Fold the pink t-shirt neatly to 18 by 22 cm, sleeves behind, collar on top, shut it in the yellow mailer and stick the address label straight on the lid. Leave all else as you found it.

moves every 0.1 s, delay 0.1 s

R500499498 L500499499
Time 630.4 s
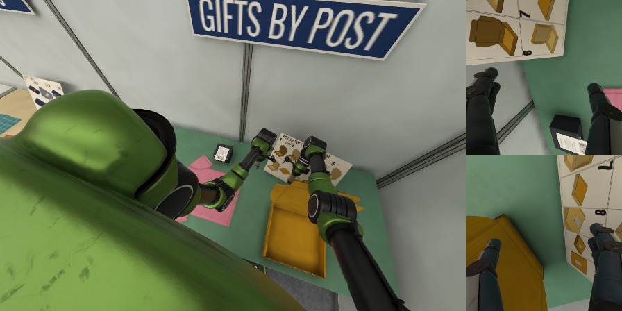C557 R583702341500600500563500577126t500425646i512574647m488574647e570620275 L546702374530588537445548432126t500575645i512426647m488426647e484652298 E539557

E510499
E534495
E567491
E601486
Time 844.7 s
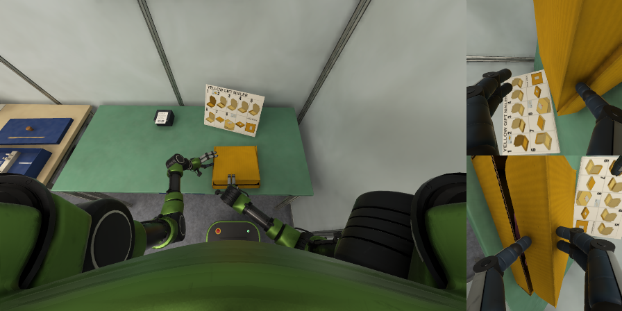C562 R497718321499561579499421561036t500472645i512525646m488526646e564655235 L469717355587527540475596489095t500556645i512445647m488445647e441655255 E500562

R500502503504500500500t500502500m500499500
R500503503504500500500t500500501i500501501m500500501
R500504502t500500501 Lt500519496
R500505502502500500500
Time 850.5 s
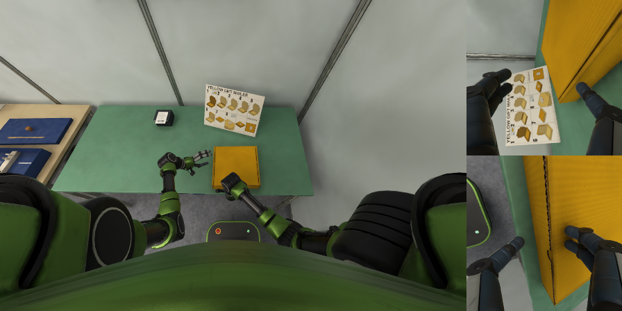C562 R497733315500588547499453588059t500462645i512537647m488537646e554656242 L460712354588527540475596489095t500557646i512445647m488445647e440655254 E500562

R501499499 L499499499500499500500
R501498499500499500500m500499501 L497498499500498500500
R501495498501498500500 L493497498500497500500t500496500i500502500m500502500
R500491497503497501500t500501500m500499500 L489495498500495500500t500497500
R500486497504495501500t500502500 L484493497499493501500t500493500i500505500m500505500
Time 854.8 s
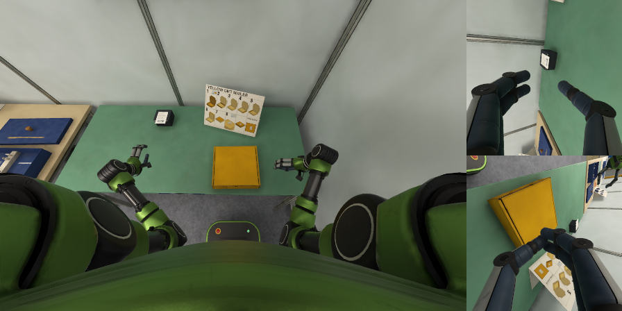C562 R557686329420557519444418513000t500496644i512504646m488505646e555656244 L381682349501540592500592460040t500529645i512471647m488472647e442656245 E500562

Rt500500499i500499499 B534508485
B544510480
Rm500499500 B550512478
B551512478
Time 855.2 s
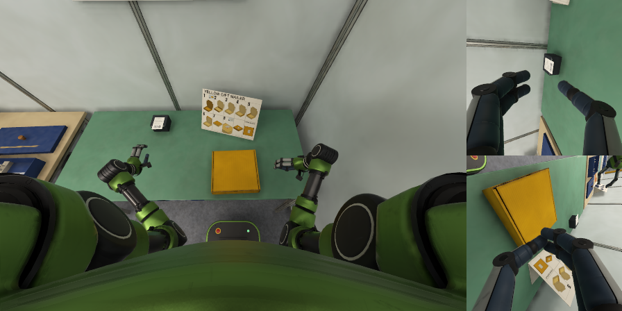C562 R556686330420557519444418512000t500496644i512504646m488505646e555656247 L381682350500540592500592460040t500529645i512471647m488472647e441656248 E500562

B546511481
Rt500501500 B535508484
B521505490
hold
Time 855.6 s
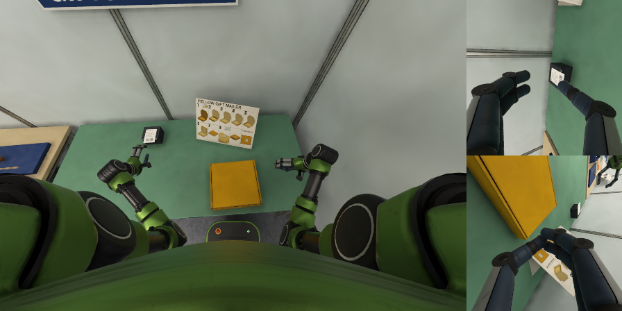C563 R557686327420558518444418513000t500496644i512504646m488505646e556656241 L382683348501541591500591459040t500529645i512471647m488472647e443656242 E500562

hold
hold
hold
hold
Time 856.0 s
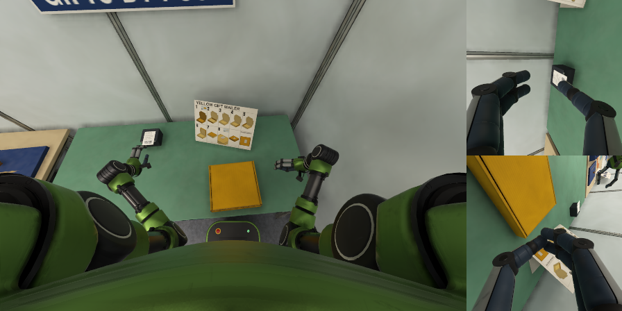C562 R557686329420557519444418513000t500496644i512504646m488505646e555656244 L381682349500540592500592460040t500529645i512471647m488472647e442656245 E500562

hold
hold
hold
hold
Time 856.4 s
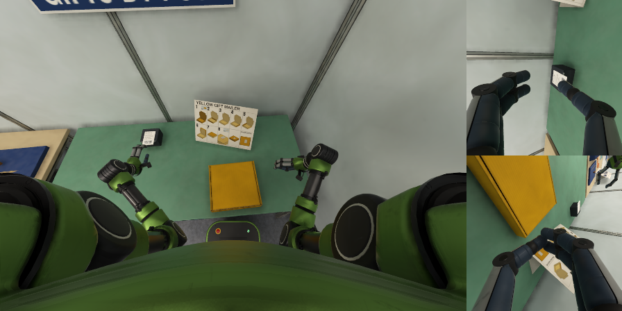C562 R557686329420557519444418513000t500496644i512504646m488505646e555656243 L381683349501541591500591459040t500529645i512471647m488472647e442656244 E500562

hold
hold
hold
hold
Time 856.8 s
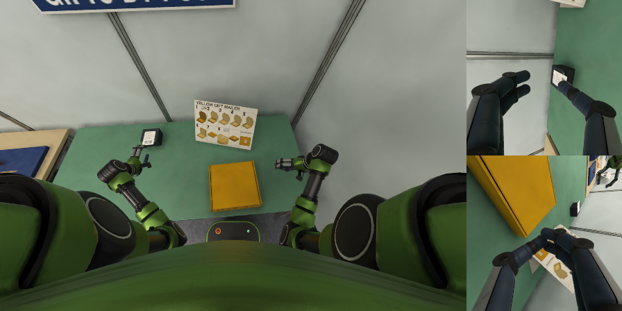C562 R557686329420557519444418513000t500496644i512504646m488505646e555656244 L381682349501540592500592460040t500529645i512471647m488472647e442656245 E500562

R500501499 L500501499
R500505498e500506500 L500505498e500506500
R500513498e500514500 L500513498e500514500
R500523498e500522500 L501523498e500522500
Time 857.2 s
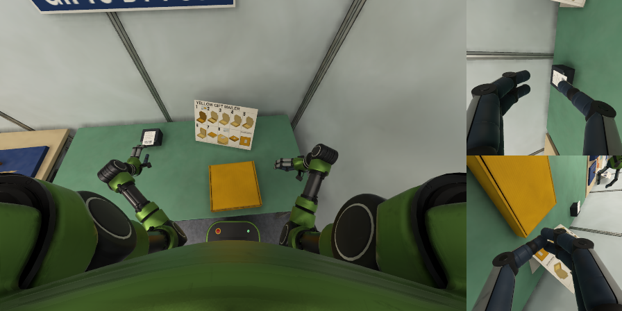C562 R557686329420557519444418513000t500496644i512504646m488505646e555656244 L381683349501540591500591460040t500529645i512471647m488472647e442656245 E500562

R500532499e500527500 L501531499e500527500
R500534499e500529500 L500534500e500529500
R501532499e500530500 L500532500e500530500
R501530499e500530500 L500530499e500530500
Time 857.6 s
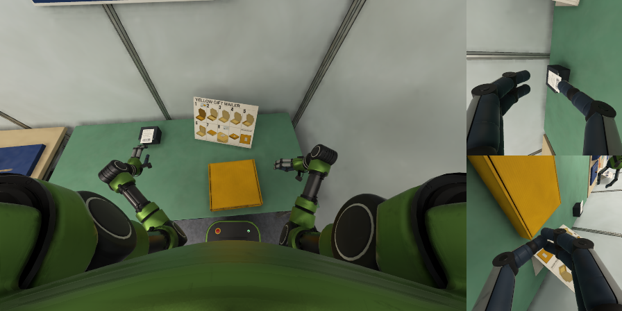C562 R557687329420557519444418513000t500496644i512504646m488505646e555656244 L381684349501540591500591460040t500529645i512471647m488472647e442656245 E500562

R501530499e500530500 L500529498e500530500
R500529499e500530500 L500529498e500530500
R500528499e500530501 L500528499e500530500
R500524499e501530501 L500524499e499530501
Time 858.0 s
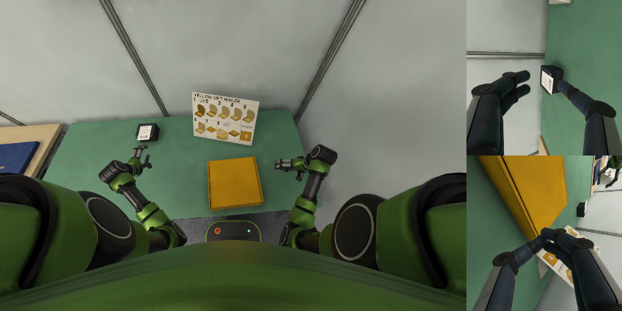C562 R557688329420557519444418513000t500496644i512504646m488505646e555656244 L381684349501540592500592460040t500529645i512471647m488472647e442656245 E500562

R500517499e501524502 L500516499e499524501
hold
hold
hold
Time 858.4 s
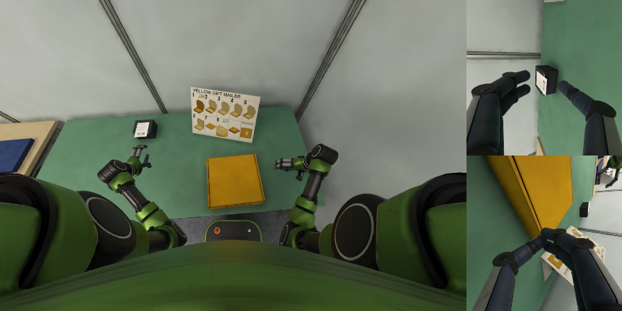C562 R557686329420557519444418513000t500496644i512504646m488505646e555656244 L381682349501540591500591460040t500529645i512471647m488472647e442656245 E500562

hold
L499502501i500501500
L496504502
L490507506501499500500
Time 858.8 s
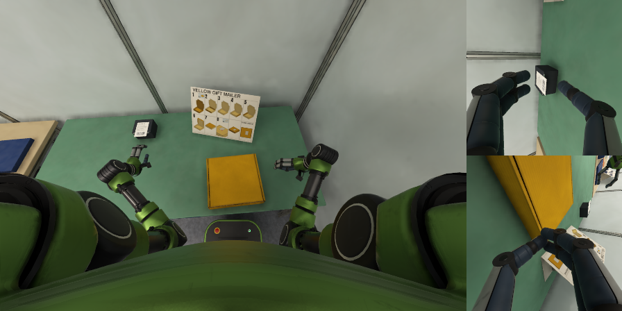C562 R557686329420557519444418513000t500496644i512504646m488505646e555656244 L381682349501540592500592460040t500529645i512472647m488472647e442656245 E500562

L485510508t500499500i500502500m500502500
L479514513501498500500i500501500m500501500
L475517516502498500500i500501500m500501500
L473519520502498500500
